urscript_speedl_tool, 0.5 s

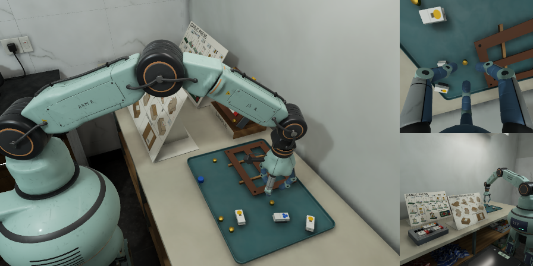R 225 701 586, -1 100 1, 51 0 86, 41, tips 0 -28 146, 24 14 147, -25 14 147. Base. Camera 792, 0 64 77, 100 0 0

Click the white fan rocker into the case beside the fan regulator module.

speedl(in_tool([-0.110, -0.074, 0.029, -0.01, 0.00, 0.00]), a=5)
rq_move(182)
set_thumb([0.000, 0.000, 0.000])
set_index([0.000, 0.000, 0.000])
set_middle([0.000, 0.000, 0.000])
set_base([0.000, 0.000, 0.000])
